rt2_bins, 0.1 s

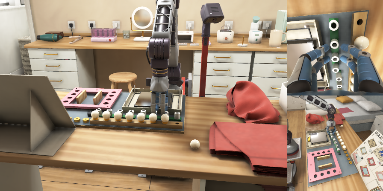R 787 -8 849, 0 0 -100, 100 -6 0, 28, tips 18 -22 147, 18 22 147, -18 22 147, -18 -22 147. Base. Camera 1786 86 1314, -92 -15 -37, -15 99 -2

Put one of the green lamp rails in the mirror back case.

0 128 128 128 128 128 128 217 128 128 128 128 127 128 128 128 128 128 129 128 128 128 128
